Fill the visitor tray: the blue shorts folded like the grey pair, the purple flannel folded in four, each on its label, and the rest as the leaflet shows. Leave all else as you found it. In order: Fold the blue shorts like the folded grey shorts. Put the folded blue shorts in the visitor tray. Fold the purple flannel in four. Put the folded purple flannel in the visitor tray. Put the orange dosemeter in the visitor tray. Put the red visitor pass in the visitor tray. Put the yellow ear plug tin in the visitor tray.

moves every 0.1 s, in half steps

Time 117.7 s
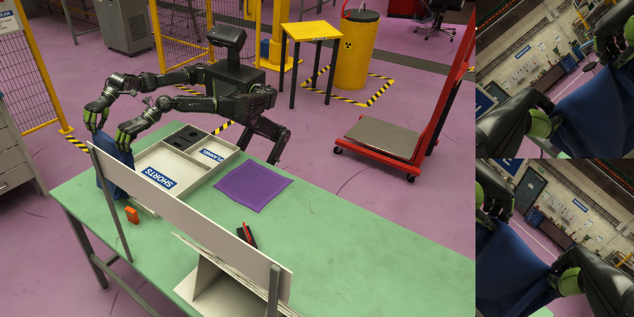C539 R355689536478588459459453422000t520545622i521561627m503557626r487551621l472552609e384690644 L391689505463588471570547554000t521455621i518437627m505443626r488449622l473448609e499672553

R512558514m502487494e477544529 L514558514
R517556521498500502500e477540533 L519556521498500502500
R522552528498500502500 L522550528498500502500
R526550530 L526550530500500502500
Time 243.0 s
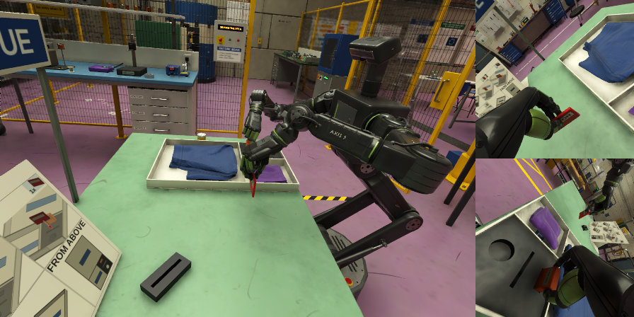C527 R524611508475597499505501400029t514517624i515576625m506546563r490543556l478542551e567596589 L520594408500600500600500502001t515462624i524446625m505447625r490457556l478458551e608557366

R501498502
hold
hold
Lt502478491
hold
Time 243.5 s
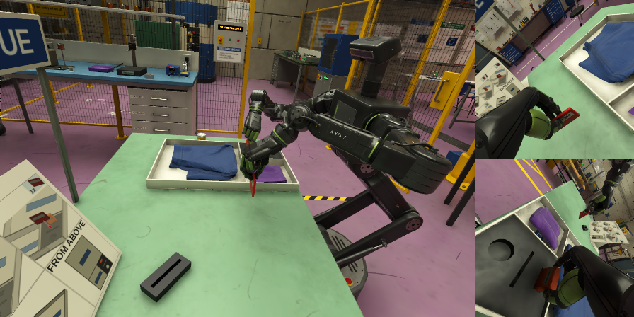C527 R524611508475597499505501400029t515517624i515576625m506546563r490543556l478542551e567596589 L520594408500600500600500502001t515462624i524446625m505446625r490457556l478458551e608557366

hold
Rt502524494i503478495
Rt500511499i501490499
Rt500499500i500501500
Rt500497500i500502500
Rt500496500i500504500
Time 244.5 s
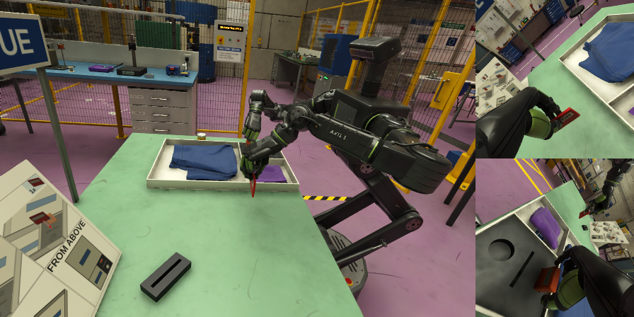C527 R524611508475597500505501400045t515506624i515587626m506545569r490542560l478540555e567596589 L520594408500600500600500502001t515462624i524446625m505446625r490457556l478458551e608557366

R503490500i500499500m500499505r500498504l500499504 Lt501478491i497511496
R503478500m500499504
R501466502r500500502l500500502
R502458503m500500501r500500502
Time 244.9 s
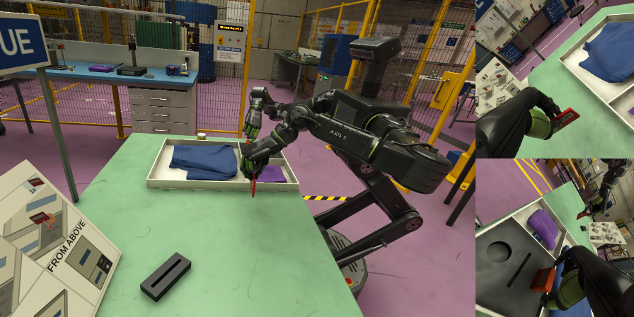C527 R524607508475597500505501400044t515506624i515586625m506544574r490540564l478539559e566595588 L520594408500600500600500502001t515462624i523446625m505446625r490457556l478458551e608557366

R500456503499504498500l501500501
R496462505499510496500r500501501
R490466510499514493500r500501501
R481468515498516491500 Lt501479491i498512495
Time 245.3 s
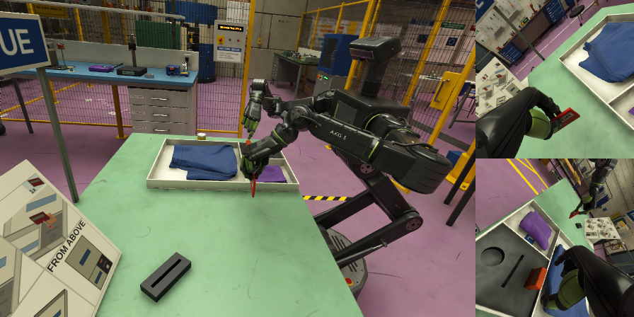C527 R522599509478598501498500400044t515506624i515586625m506544574r490540566l479539560e564590587 L520594408500600500600500502001t514462624i523446625m505446625r490457556l478458551e608557366

R475472520498518491500
R470476523499518493500
R468480525498518494500 L508498514
R470486523498518494500 L516498528
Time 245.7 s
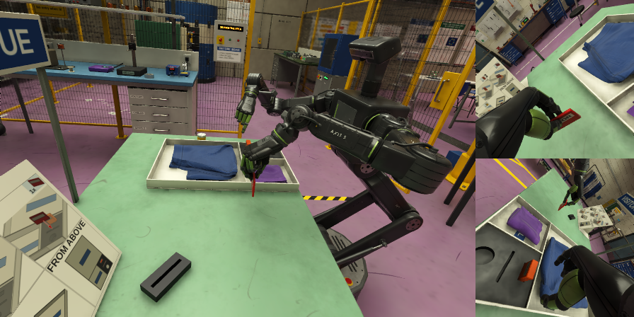C527 R516594514485599502484499401044t515506624i515586625m506544574r490540566l479539560e562587587 L521594409500600500600500502000t514462624i525447625m505446625r490457556l478458551e608557366

R472492522498520494500 L524496544
R473496521499518496500 L530496558
R473498521499518496500 L532498564500498500500
R473500521498518497500 L530500565
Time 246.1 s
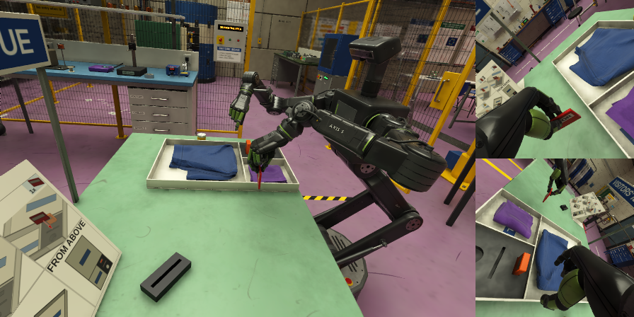C527 R510594518489599503471499404044t515506624i515586625m506544574r490540566l479539560e562585587 L527594421500600500600500503000t514462624i525447625m505446625r490457556l478458551e606557367

R472500522498520497500 L529500566t502479491m501510495
R472500522498520497500 L529498566
R470498520498520497500 L526498566e465486520
R470500520498518497500 L524500567499498498500e457482526
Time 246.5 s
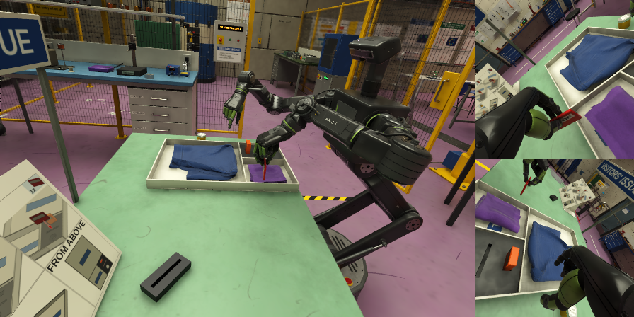C527 R503594522492600502457499410044t515506624i515586625m506544574r490540566l479539560e562585587 L532594435500600500600500503000t515462624i525447625m507446625r490457556l478458551e599555371

R470500520498518497500 L524500567
R472502522498518497500 L523500568
R470500520498520497500 L520500568
R470500520498520497500 L518502569
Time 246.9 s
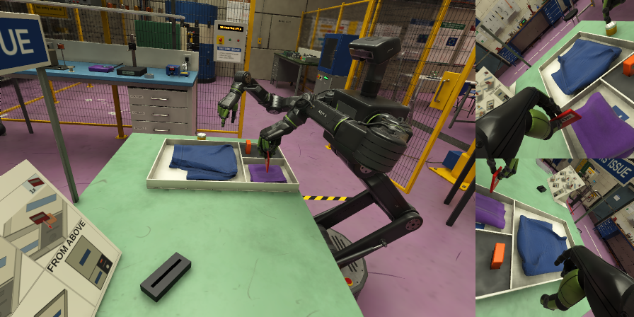C527 R496595527495600501445499417044t515506624i515586625m506544574r490540566l479539560e561584587 L536595450500600500600500504000t515462624i525447625m507446625r490457556l478458551e589552378

R469502522498518497500 L517502568m499511494
R469502522498518497500 L516500569500498500500e448486553
R468502520500520497500 L513500569e450484556
R469502519500520497500 L510502568e453486560
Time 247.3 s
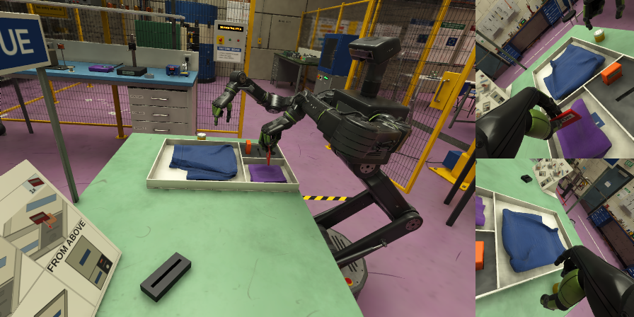C527 R489596531498600501433500426044t515506624i515586625m506544574r490540566l479539560e560583586 L539596465500600500600500505000t515462624i525447625m507446625r490457556l478458551e578549389

R468502517498518497500 L510504568
R468502517498518497500 L508502569
R465506517500520500500 L506504569t503479491
R463508518501520502500 L506504569501498502500
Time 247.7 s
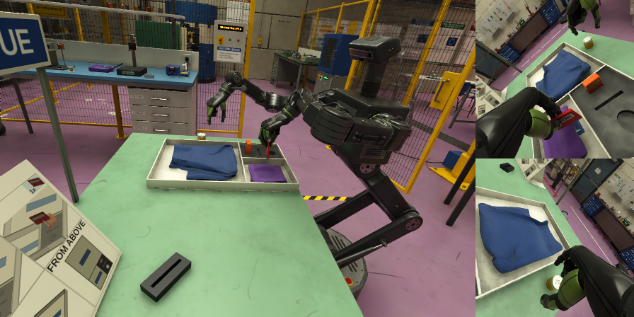C527 R481598535500600500423500436044t515506624i515586625m506544574r490540566l479539560e559581584 L540597480500600500600500505000t515462624i525447625m507446625r490457556l478458551e568548403

R465512517500518500500 L504506568
R465514514500518500500 L503506569e473496569
R465516514501518502500 L501508567e477496571
R465516514501518502500 L503508566
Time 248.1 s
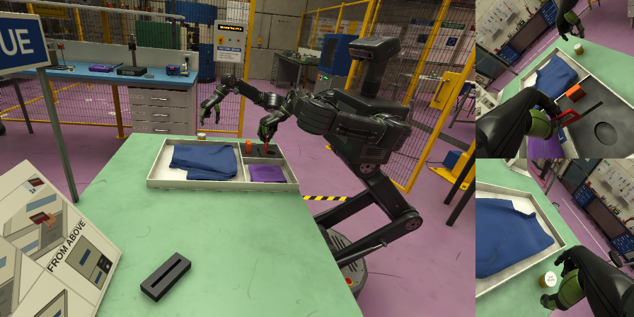C527 R473601539500600500415500447044t515506624i515586625m506544574r490540566l479539560e557580581 L540599495500600500600500506000t515462624i525447625m507446625r490457556l478458551e562547418

R469516512498516501500 L502510562
R472514509498514501500 L500512556
R476510506501512502500 L500512546
R481508505501508502500 L501508534
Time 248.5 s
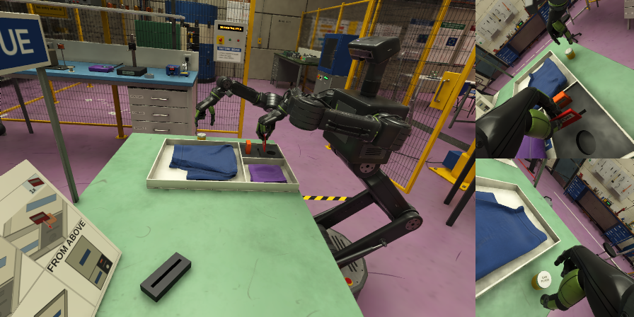C527 R467605541500600500411500455044t515506624i515586625m506544574r490540566l479539560e555579577 L539602507500600500600500506000t515462624i525447625m507446625r490457556l478458551e559549431

R490504503501506502500 L502504519
L502500506
R503496498500500500500
hold
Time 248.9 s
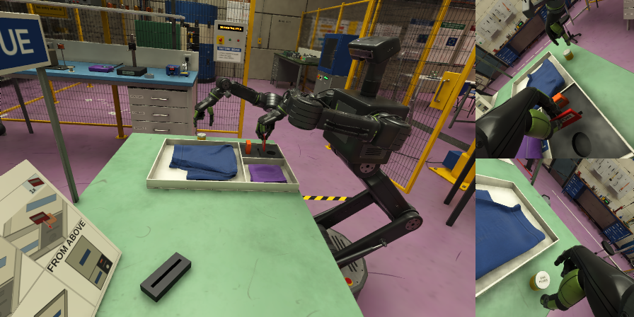C527 R466605542500600500410500457044t515506624i515586625m506544574r490540566l479539560e555579576 L539602508500600500600500506000t515462624i525447625m507446625r490457556l478458551e559550433

hold
L500498500500498500500
L497500500498496501500
L496504498500494503500
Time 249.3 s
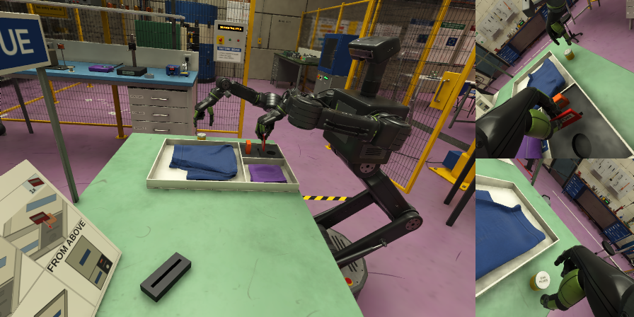C527 R466605542500600499410500457044t515506624i515586625m506544574r490540566l479539560e555579576 L539602509499600499600501508000t515462624i525447625m507446625r490457556l478458551e559550434

L493506498501492504500
L493508498499492506500t504479492m498512494
L494510499498492504500
L497510500498494504500
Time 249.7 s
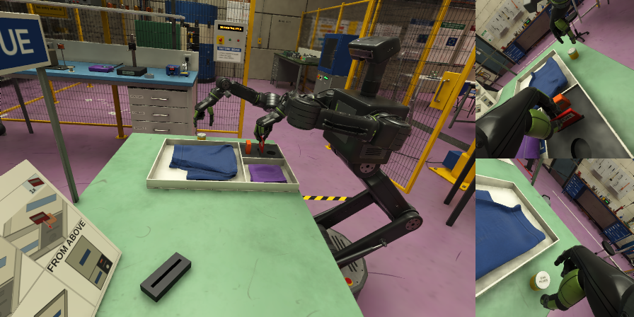C527 R466605542500600499410500457044t515506624i515586625m506544574r490540566l479539560e555579576 L537605509496600499599504514001t516462624i525447625m507446625r490457556l478458551e558551436

L497512500500496503500
L499510498
L500508497e500500500
hold
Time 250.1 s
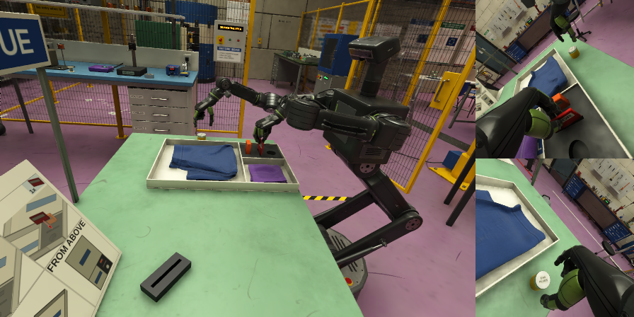C527 R466605542500600499410500457044t515506624i515586625m506544574r490540566l479539560e555579576 L536607509495600498599505515001t516462624i525447625m507446625r490457556l478458551e558552437

L502500499
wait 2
L502498499500502500500
L502500499502504499500
L500502497500506497500
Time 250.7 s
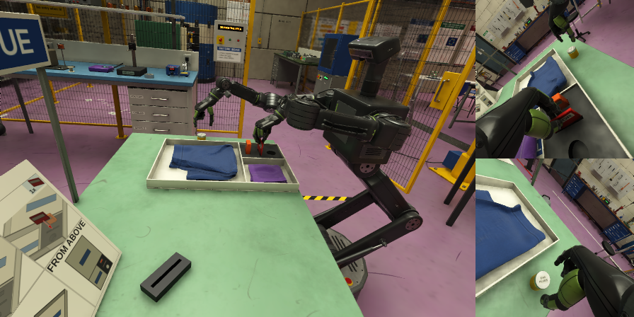C527 R466605542500600499410500457044t515506624i515586625m506544574r490540566l479539560e555579576 L536608509496600499599504514001t516462624i525447625m507446625r490457556l478458551e558552437

L502502499500506497500
L502502499500504500500
hold
hold
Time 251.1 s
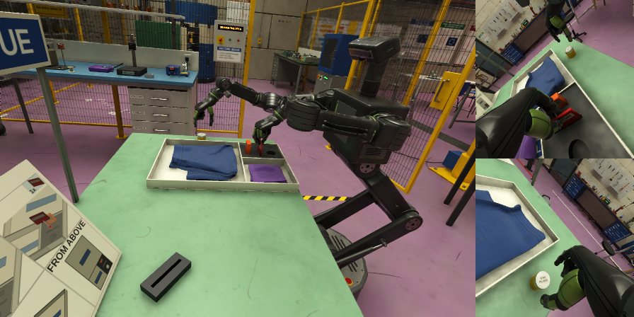C527 R466605542500600499410500457044t515506624i515586625m506544574r490540566l479539560e555579576 L536608509496600499599504511001t516462624i525447625m507446625r490457556l478458551e558552436

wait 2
L502500499
L502502499
L503504498
L503504498
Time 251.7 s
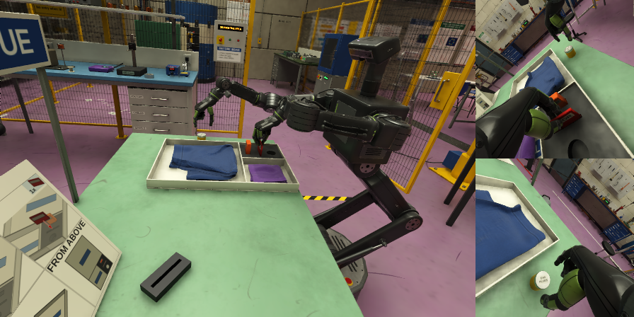C527 R466605542500600499410500457044t515506624i515586625m506544574r490540566l479539560e555579576 L536609509496600499599504511001t516462624i525447625m507446625r490457556l478458551e558553436

L502504499
L502506499
L502508499
L503508498
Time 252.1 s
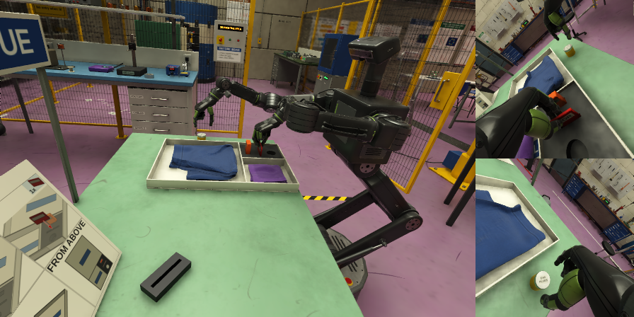C527 R466605542500600499410500457044t515506624i515586625m506544574r490540566l479539560e555579576 L536611509496600499599504511001t516462624i525447625m507446625r490457556l478458551e558554436

L504506499
L503506500
L502504499t502478491i496512495m499510494
L502502499
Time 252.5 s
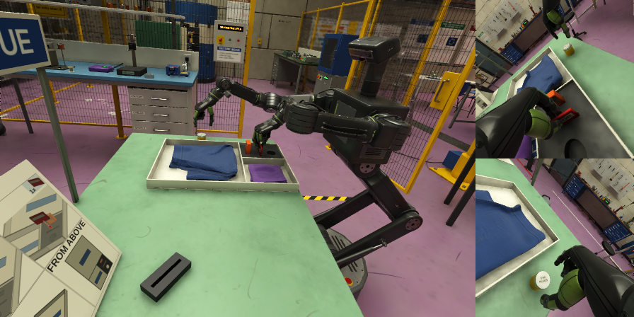C527 R466605542500600499410500457044t515506624i515586625m506544574r490540566l479539560e555579576 L536613509496600499599504511000t516462624i524447625m507446625r490457556l478458551e558555436

L502502499
L502502499
hold
L503500498
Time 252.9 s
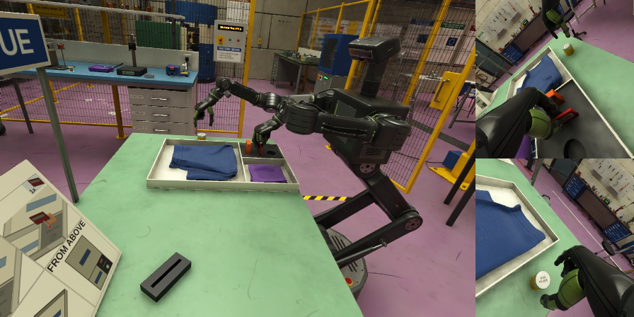C527 R466605542500600499410500457044t515506624i515586625m506544574r490540566l479539560e555579576 L536613509496600499599504511000t515462624i524447625m507446625r490457556l478458551e558555436

L503500498
hold
L502500499
L502502499
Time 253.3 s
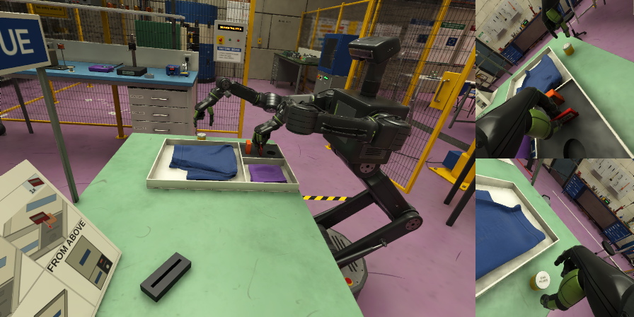C527 R466605542500600499410500457044t515506624i515586625m506544574r490540566l479539560e555579576 L536614509496600499599504511000t515462624i524447625m507446625r490457556l478458551e558556436

hold
L502498499
hold
hold
L503498498
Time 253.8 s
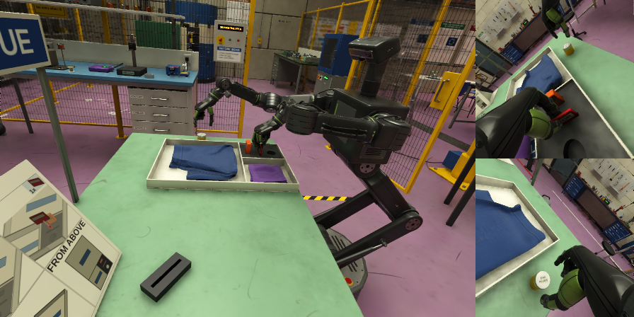C527 R466605542500600499410500457044t515506624i515586625m506544574r490540566l479539560e555579576 L536614509496600499599504511000t515462624i524447625m507446625r490457556l478458551e558556436

hold
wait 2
Rt500498500i501503500m500500504
Rt500493501i504510501m499504523
Rt500486500i506516500m499528544
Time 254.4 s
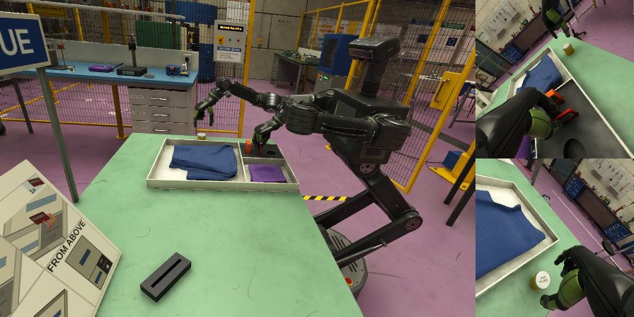C527 R466605542500600499410500457048t515504625i516591626m506543581r490540566l479539560e555579576 L536614509496600499599504511000t515462624i524447625m507446625r490457556l478458551e558556436

Rt500484498i506515498m500552544
Ri505509498m501552527
Rm502537507
Rm501518500
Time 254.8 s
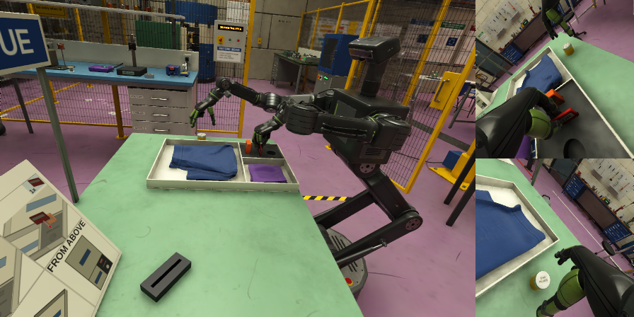C527 R466605542500600499410500457096t515489623i523606624m506599626r490540566l479539560e555579576 L536614509496600499599504511000t515462624i524447625m507446625r490457556l478458551e558556436

Ri501500500
Rm500503500
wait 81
Lt503478491m499509495
hold
hold
hold
hold
hold
hold
hold
hold
hold
hold
hold
hold
hold
hold
hold
hold
hold
hold
hold
hold
hold
hold
hold
hold
hold
hold
hold
hold
hold
hold
hold
hold
hold
hold
hold
hold
hold
hold
hold
hold
hold
hold
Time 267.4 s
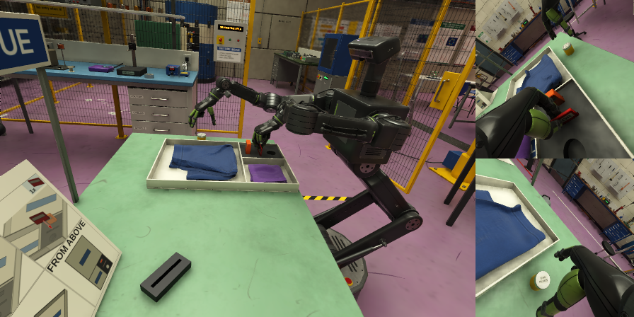C527 R466605542500600499410500457096t515488623i524606624m507607625r490540566l479539560e555579576 L536614509496600499599504511001t515462624i524447625m507446625r490457556l478458551e558556436

R500502497t500517502i500485501m500488500 Lt502489496i499506498m499505498
R500506497 Lt499500500i500501500m500501500
R499510496t500515501i500487500m500489500 Lt500502500i500498500m500498500
R499512496t500509500i500491500m500488500 Lt500504500i500496500m500496500
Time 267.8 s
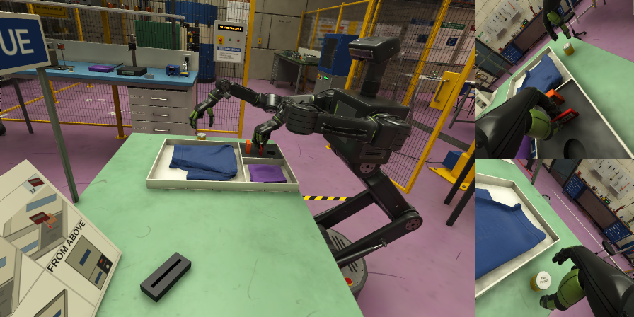C527 R465607541500600499410500457072t515505625i524590625m506594625r490540566l479539560e555580576 L536614509496600499599504511005t515465625i524445626m507445625r490457556l478458551e558556436

R499514496i500495500m500489500 Lt500506499i500490500m500492499r500501502l500501501
R498514497t500504500i500498500m500499500 Lt500506500i500492500m500493500r501503503l501503503
R499514496t500512499i500495500m500499499r500500498l500500499 L503494498t500503500i500495500r500501505l500501504
R500514497t500503500i500498500m500497500r500500499l500500499 L503488498m499499501r500501503l501501503
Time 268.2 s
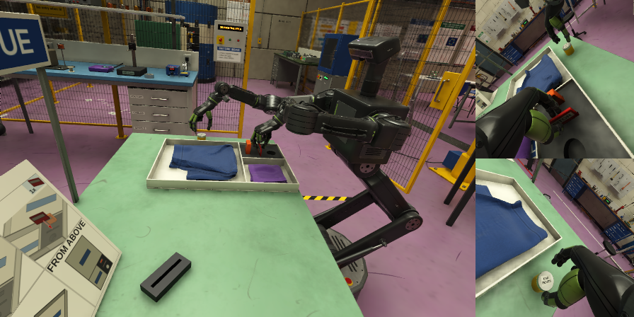C527 R465611541500600500410500457056t515514624i524584625m506588625r490540565l479539559e555581575 L536613509496600499599504511018t515470624i524437626m507437625r490459560l478460554e558556436

R502516499t500509499i500494500m500491499r500500498l500500498 L502480499t500499500r500499505l500499504
R502516499t500494500i500501500m500498500r500500501l500500501 L502472499r500501505l501501504
R503514498 L502460499r500501505l501501504
R503514498i500503500 L502452496
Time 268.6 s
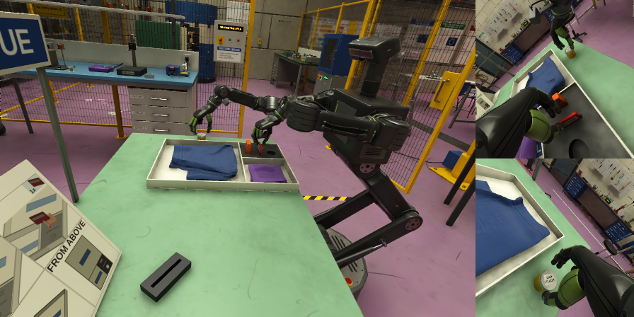C527 R465615541500600499410500457058t515511624i524583625m506584625r490540566l479539560e555583575 L536607509496600499599504511017t515469624i524437626m506438625r490460565l479461559e558553436

R503514498 L505442481502500499500
R502514499 L509436463
R502512499 L514442443500502497500e513468442
R503512498 L517454434500502497500e516476429
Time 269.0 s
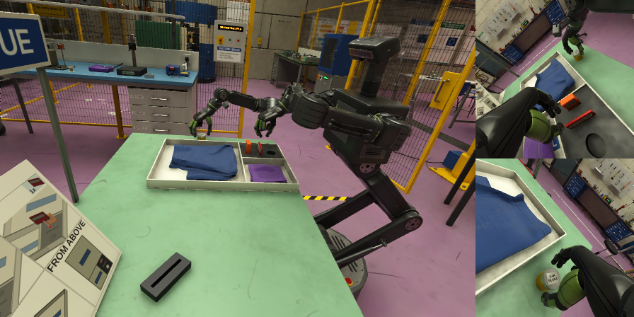C527 R465618541500600499410500457060t515510624i524584625m506584625r490540566l479539560e556585575 L538595500498600499599502510017t515469624i524437626m506438625r490460566l479461559e560547428

R503510498 L518464428502502499500e521484426
R502506499 L518472422500502497500
R502500499 L520476421
L517480421499502498500
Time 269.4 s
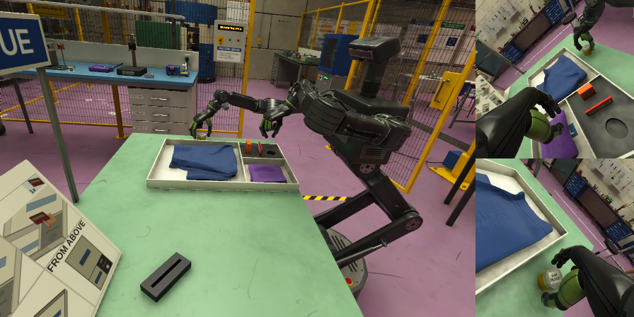C527 R465620541500600499410500457060t515510624i524584625m506584625r490540566l479539560e556586575 L542589484499600500600501509017t515469624i524437626m506438625r490460566l479461559e565544411

L517482421
L519484420
L519486420500502500500e552502420
L517488418
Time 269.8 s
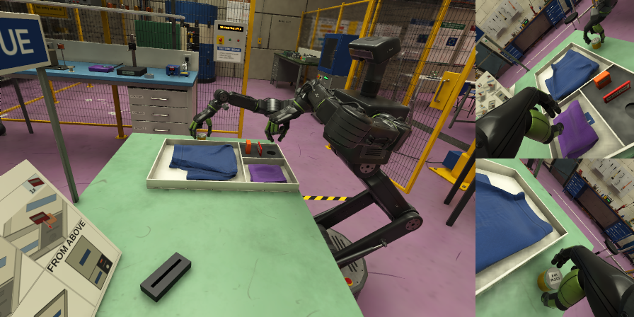C527 R465620541500600499410500457060t515510624i524584625m506584625r490540566l479539560e556586575 L545586467499600500600501507017t515469624i524437626m506438625r490460566l479461559e575545394

L517490418500502497500
L517490421
L516490422
L517490421
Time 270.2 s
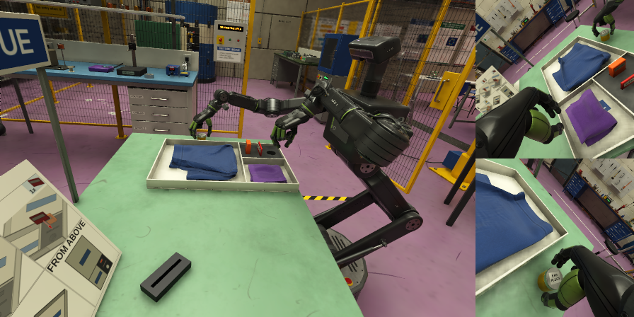C527 R465620540500600500410500457060t515510624i524584625m506584625r490540566l479539560e556586575 L549584449500600501600500507017t515469624i524437626m506438625r490460566l479461559e589548378

L517492421
L516492419
L516492419
L516492422
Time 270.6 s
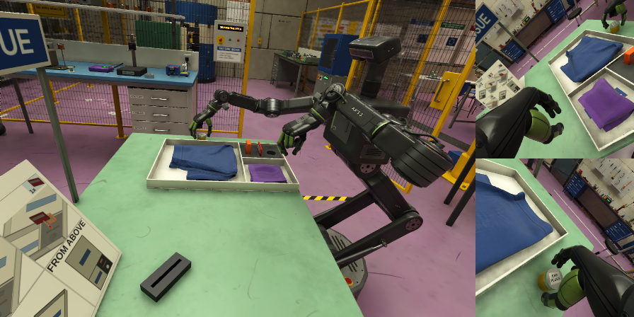C527 R465620540500600500410500457060t515510624i524584625m506584625r490540566l479539560e556586575 L552583432500600501600500507017t515469624i524437626m506438625r490460566l479461559e607553367

L515494428
L514496436
L511496449
L509496463
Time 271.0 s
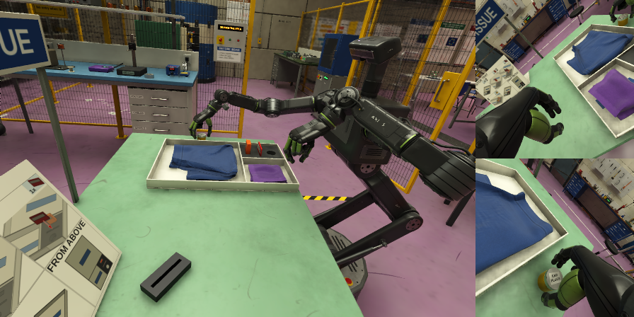C527 R465620540500600500410500457060t515510624i524584625m506584625r490540566l479539560e556586574 L555583419500600501600500506017t515469624i524437626m506438625r490460566l479461559e623557362

L505498481
hold
hold
hold
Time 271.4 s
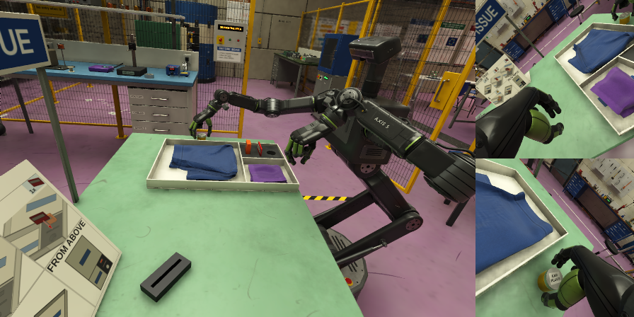C527 R465620540500600500410500457060t515510624i524584625m506584625r490540566l479539560e556586574 L555583417501600501600499507017t515469624i524437626m506438625r490460566l479461559e626558362

hold
hold
hold
L501498504
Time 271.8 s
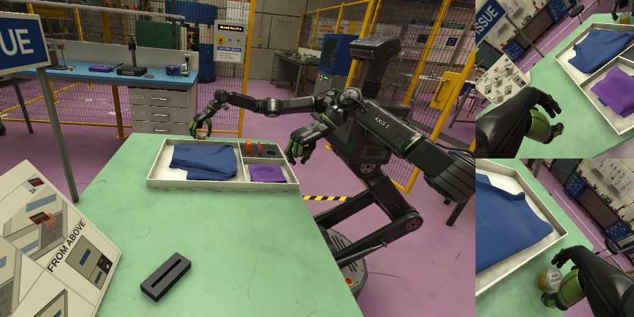C527 R465620540500600500410500457060t515510624i524584625m506584625r490540566l479539560e556586574 L555583417500600500600499507017t515469624i524437626m506438625r490460566l479461559e626558362

hold
hold
hold
hold
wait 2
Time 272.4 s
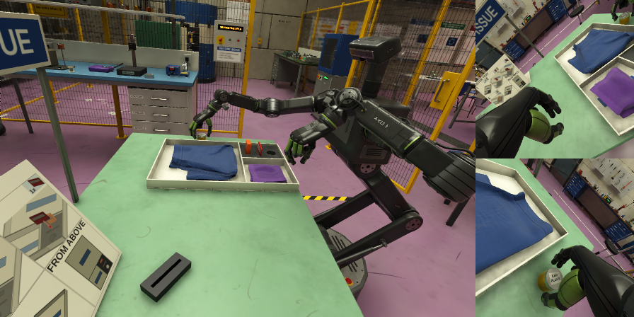C527 R465620540500600500410500457060t515510624i524584625m506584625r490540566l479539560e556586574 L555583417500600500600499507017t515469624i524437626m506438625r490460566l479461559e625558362

hold
Rt500503500i500498500m500498500
Rt500506500i500495500m500495500
hold
